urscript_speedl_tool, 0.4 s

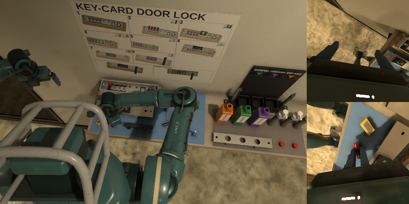R -191 1017 394, -7 100 -4, -49 0 87, 13. L -480 874 515, -1 100 9, 99 0 14, 110. Base. Camera 1034, 0 90 44, 100 0 0

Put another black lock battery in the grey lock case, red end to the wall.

speedl(in_tool([0.000, 0.007, -0.029, 0.00, 0.01, -0.12]), a=5) # right
rq_move(239) # right
speedl(in_tool([0.000, 0.000, 0.000, 0.00, 0.00, 0.00]), a=5) # left
rq_move(0) # left
set_base([0.000, 0.000, 0.000])
